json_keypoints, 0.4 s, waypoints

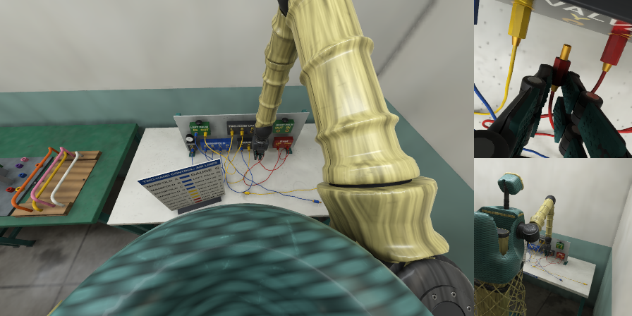R 640 -225 112, 6 -1 -100, -14 -99 0, 14. Base. Head -10 55. Camera 122 -12 866, 56 -10 -82, -17 -99 0
{"arm": {"points": [632.5, -223.1, 231.8, 642.7, -207.8, 112.1, 637.9, -241.4, 112.1]}, "base": [0.0, 0.0, 0.000], "head": [-0.169, 0.962]}

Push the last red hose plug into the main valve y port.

{"arm": {"points": [653.6, -224.2, 231.4, 663.1, -215.7, 111.7, 660.2, -235.6, 111.7]}}
